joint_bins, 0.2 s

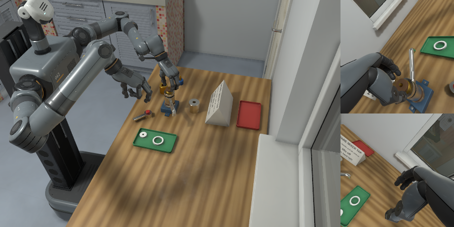R joints 80 74 -39 109 -100 95 -130, 508 -144 355, 0 0 -100, 100 0 0, 64, tips 17 6 124, 27 86 125, 6 86 125, -13 40 67. L joints 42 78 -40 128 69 -59 29, 547 178 153, 0 0 -100, -85 53 0, 40, tips 17 -18 124, 26 -75 125, 6 -75 125, -13 -40 66. Torso joints 591. Base. Camera 852 -929 1077, -19 69 -70, 97 23 -4

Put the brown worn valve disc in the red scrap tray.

128 128 128 128 128 128 128 170 128 128 128 128 128 128 128 128 128 128 128 128 126 126 126 127 124 129 129 107 128 128 128 128 128 128 128 128 128 128 128 128 128 128 128 128
